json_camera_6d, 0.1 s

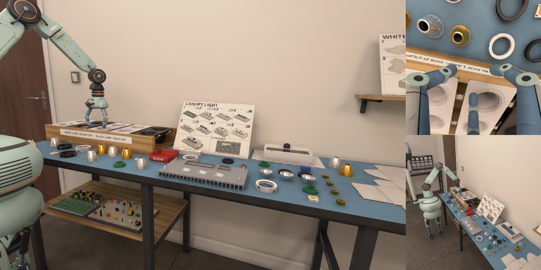R -553 -56 1133, -5 97 22, -82 -17 55, 62, tips 0 -39 147, 34 19 146, -34 20 147. Base. Camera 1150, 3 -97 -22
{"arm": {"position": [-0.553, -0.056, 1.133], "rotation": [-0.575, 0.154, -0.804, -0.817, -0.165, 0.553], "gripper": 0.062, "thumb": [0.000, -0.039, 0.147], "index": [0.034, 0.019, 0.146], "middle": [-0.034, 0.020, 0.147]}, "base": [0.000, 0.000, 0.000]}

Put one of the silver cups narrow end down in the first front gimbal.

{"arm": {"position": [-0.513, -0.049, 1.099], "rotation": [-0.448, 0.182, -0.875, -0.893, -0.136, 0.429], "gripper": 0.062, "thumb": [0.000, -0.039, 0.146], "index": [0.034, 0.020, 0.146], "middle": [-0.034, 0.019, 0.146]}, "base": [0.000, 0.000, 0.000]}
